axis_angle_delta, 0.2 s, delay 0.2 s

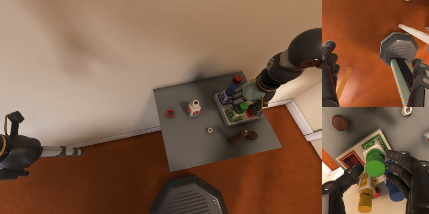R 480 -278 143, 1 1 -100, 45 89 1, 42, tips 0 -30 145, 23 27 147, 0 30 147, -23 27 147. L 411 380 277, 0 0 -100, 0 -100 0, 126, tips 0 76 145, 23 -74 147, 0 -74 147, -23 -74 147. Base. Camera 295 65 707, 41 -4 -91, -22 -97 -6

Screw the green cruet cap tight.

right position: 0.1 0.0 0.0; rotation: 0.00 -0.01 1.00 50.8; gripper: 4.1; thumb: 0.0 0.0 0.0; index: 0.0 0.0 0.0; middle: 0.0 -0.1 -0.1; ring: 0.0 0.0 0.0
left position: 0.0 0.0 0.0
base: 0.0 0.0 0.0
